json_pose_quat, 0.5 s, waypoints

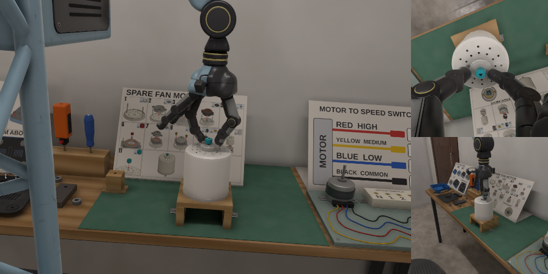R 563 -234 1008, 0 0 -100, 33 94 0, 27, tips 0 -26 176, 30 124 157, 0 24 178, -30 125 156. Base. Camera -286 -278 1285, 95 6 -32, 9 -99 6
{"arm": {"position": [0.563, -0.234, 1.008], "rotation": [0.002, -0.167, -0.986, 0.002], "gripper": 0.027, "thumb": [0.000, -0.026, 0.176], "index": [0.030, 0.124, 0.157], "middle": [0.000, 0.024, 0.178], "ring": [-0.030, 0.125, 0.156]}, "base": [0.000, 0.000, 0.000]}

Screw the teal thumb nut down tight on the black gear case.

{"arm": {"position": [0.562, -0.233, 1.007], "rotation": [0.001, 0.269, -0.963, -0.001], "thumb": [0.000, -0.027, 0.176], "ring": [-0.030, 0.124, 0.157]}}
